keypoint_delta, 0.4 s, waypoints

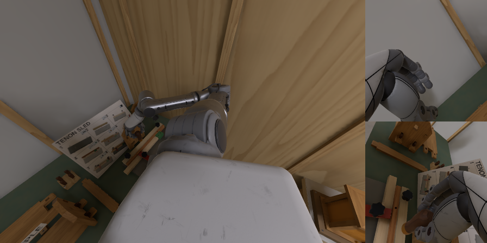R -260 559 441, -5 98 17, -82 5 -57, 25, tips 15 28 134, 26 68 135, 7 70 135, -12 47 60. L -649 388 -99, -29 91 28, 66 41 -63, 32, tips 15 -27 134, 25 -75 135, 7 -74 135, -11 -75 131. Base. Head -81 46. Camera 1590, 0 72 70, 100 0 0

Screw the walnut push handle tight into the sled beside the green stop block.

R609505605510493506543500514t500514497i499494498m499492497r500500500 L500500500497498503503502497t500499500 B500500500 E501500
